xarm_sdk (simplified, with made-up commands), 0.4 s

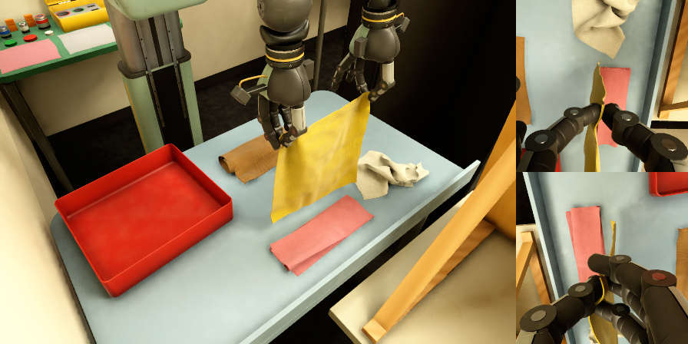R 602 -36 298, 7 0 -100, -100 1 -7, 0, tips 0 -5 145, 23 -2 145, 0 10 150, -23 -3 144. L 602 195 302, 7 7 -100, 100 0 7, 0, tips 0 8 146, 23 -77 145, 0 -6 148, -23 -78 145. Base. Camera 984 -375 714, -58 41 -70, 60 80 -2
right.set_servo_cartesian([602.1, -36.4, 298.2, -176.1, -0.2, -90.4])
right.set_gripper_position(0)
right.move_thumb(0.0, -5.2, 145.5)
right.move_index(23.0, -2.3, 144.5)
right.move_middle(0.0, 9.6, 149.5)
right.move_ring(-23.0, -3.3, 144.2)
left.set_servo_cartesian([601.6, 195.5, 302.3, 175.9, -3.9, 90.2])
left.set_gripper_position(0)
left.move_thumb(0.0, 8.0, 145.8)
left.move_index(23.0, -77.0, 144.7)
left.move_middle(0.0, -6.4, 147.7)
left.move_ring(-23.0, -77.6, 145.2)
base.move(0.0, 0.0, 0.0)

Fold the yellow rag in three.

right.set_servo_cartesian([602.0, -36.3, 298.3, -176.1, -0.2, -90.4])
right.move_thumb(0.0, 5.6, 140.3)
right.move_index(23.0, -3.2, 144.3)
right.move_middle(0.0, -4.2, 144.0)
right.move_ring(-23.0, -3.7, 144.0)
left.set_servo_cartesian([601.3, 195.2, 302.4, 175.9, -3.9, 90.2])
left.move_thumb(0.0, -4.2, 140.2)
left.move_index(23.0, -77.1, 144.7)
left.move_middle(0.0, 11.8, 138.4)
left.move_ring(-23.0, -77.3, 145.4)
